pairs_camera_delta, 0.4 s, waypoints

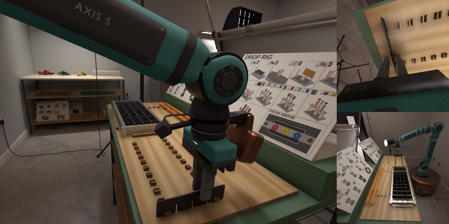R 68 157 363, -4 96 27, -37 -27 89, 20. Camera 299, 5 -96 -27

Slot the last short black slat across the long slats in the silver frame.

position x=+0 y=+6 z=+1 rotation rx=+0.1 ry=+0.0 rz=-0.1
